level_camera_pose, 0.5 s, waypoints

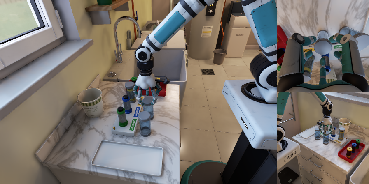R 7 512 643, 0 100 0, -96 0 -28, 71, tips 0 -43 147, 41 -13 147, 26 36 146, -26 35 146, -41 -13 147. Base. Camera 650, -5 59 81, 100 8 0
R502628411500600500404500472071t500500500i500500500m500500500r500500500l500500500 B500500500

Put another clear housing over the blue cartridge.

R502632411500600500404500472055t500510500i491503500m496494500r505494500l509504500
